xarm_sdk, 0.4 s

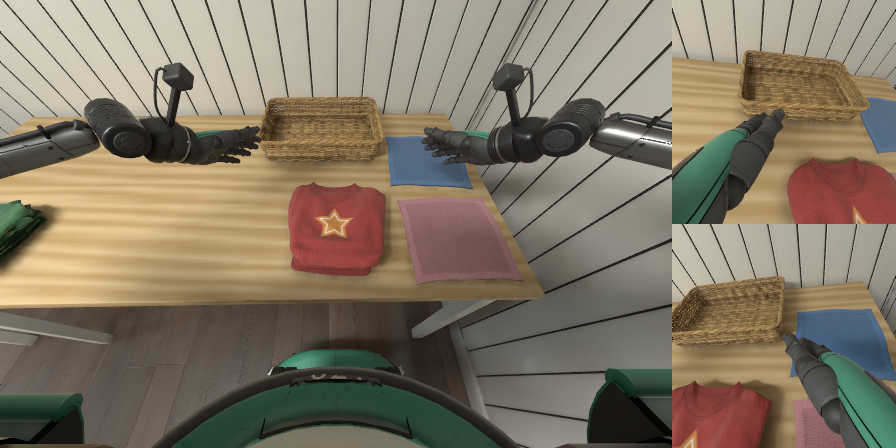R 495 -185 175, -3 68 -73, 95 -20 -22, 30, tips 55 104 74, 27 144 97, 5 153 102, -17 145 97, -40 123 85. L 494 158 177, -3 -69 -72, -96 -18 22, 30, tips 55 -104 74, 27 -144 97, 4 -153 102, -18 -145 97, -40 -123 85. Base. Head 0 49. Camera 124 0 500, 57 0 -82, 0 -100 0
right.set_servo_cartesian([494.5, -184.6, 174.6, -163.1, -39.9, 67.0])
right.set_gripper_position(261)
right.move_thumb(55.4, 104.0, 74.3)
right.move_index(27.0, 143.7, 97.0)
right.move_middle(4.6, 153.2, 102.0)
right.move_ring(-17.4, 144.6, 97.4)
right.move_little(-39.9, 122.6, 84.9)
left.set_servo_cartesian([494.1, 158.3, 177.3, 163.3, -41.2, -68.3])
left.set_gripper_position(262)
left.move_thumb(55.4, -103.9, 74.2)
left.move_index(27.1, -143.6, 96.7)
left.move_middle(4.5, -153.4, 101.9)
left.move_ring(-17.8, -145.1, 97.1)
left.move_little(-39.6, -123.0, 85.2)
base.move(0.0, 0.0, 0.0)
head.move(-0.1, 48.7)

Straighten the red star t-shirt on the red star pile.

right.set_servo_cartesian([503.8, -169.4, 171.1, -145.1, -44.4, 44.0])
right.set_gripper_position(263)
right.move_thumb(55.5, 103.8, 74.9)
right.move_index(27.1, 143.7, 97.1)
right.move_middle(4.8, 152.8, 102.2)
right.move_ring(-17.8, 144.1, 98.0)
right.move_little(-40.2, 122.9, 85.0)
left.set_servo_cartesian([496.5, 149.6, 173.0, 145.1, -45.9, -44.9])
left.move_thumb(55.7, -103.5, 74.9)
left.move_index(27.2, -143.7, 96.6)
left.move_middle(4.5, -153.3, 102.0)
left.move_ring(-17.9, -145.3, 97.0)
left.move_little(-39.5, -123.0, 85.2)
base.move(0.0, 0.2, 0.0)
head.move(-0.1, 48.6)
